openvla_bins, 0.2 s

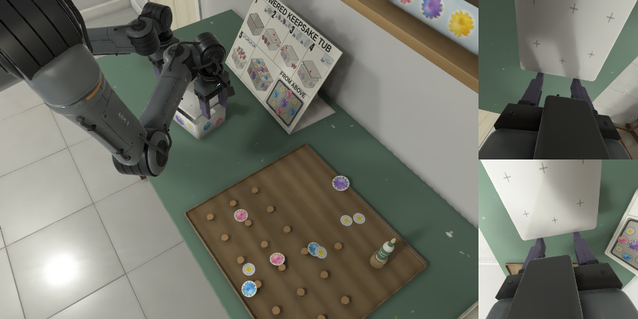R -74 -154 1106, 2 59 81, 70 -58 41, 57. L -226 -274 1197, 1 59 81, -70 58 -41, 56. Base. Camera 923, -1 -59 -81

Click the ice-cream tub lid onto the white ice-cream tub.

127 129 130 128 129 128 153 128 130 131 129 129 127 151 128 128 128
